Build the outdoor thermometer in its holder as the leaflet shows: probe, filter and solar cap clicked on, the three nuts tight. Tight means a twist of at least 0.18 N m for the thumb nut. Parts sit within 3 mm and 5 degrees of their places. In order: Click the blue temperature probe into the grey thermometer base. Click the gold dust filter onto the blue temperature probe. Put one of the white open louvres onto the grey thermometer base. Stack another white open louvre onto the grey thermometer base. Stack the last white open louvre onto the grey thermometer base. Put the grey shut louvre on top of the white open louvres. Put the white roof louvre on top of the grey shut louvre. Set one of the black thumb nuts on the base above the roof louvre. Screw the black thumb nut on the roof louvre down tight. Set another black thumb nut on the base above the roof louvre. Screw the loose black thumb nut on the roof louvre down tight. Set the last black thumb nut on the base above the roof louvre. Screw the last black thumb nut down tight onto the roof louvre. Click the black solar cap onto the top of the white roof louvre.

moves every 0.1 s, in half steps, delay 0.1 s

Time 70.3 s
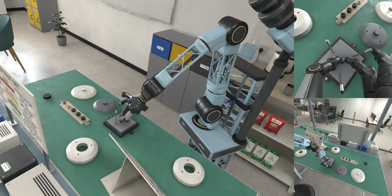C535 R489693474446584510508493599009t500482675i530594676m500514677r470594677e611565500

hold
hold
R500500500
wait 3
Rt500520491m500469484
Rt500508497m500486495
Rt500499500m500499500
Rm500501500
hold
Rt500499500
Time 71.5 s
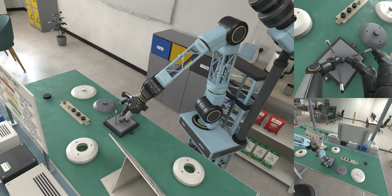C535 R489693474447584510508493599014t500480675i530594676m500517678r470594677e611565500

Rt500498500i500502499m500502500r500502499
Rt500493500i500509496m500507500r500509496
Rt500492500i500519490m500508500r500517491
Rt500495500i500518490m500506500r500522486
Rt500498500i500516489m500502500r500518487
Ri500513490r500512491
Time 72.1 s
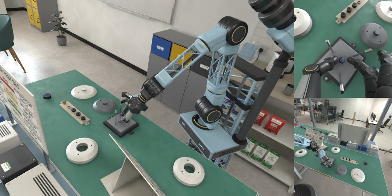C535 R489693474447584510508493599028t500473676i530612667m500524678r470613666e611565500

Ri500510492r500508493
hold
Ri500503498r500502498
Ri500502499r500503497
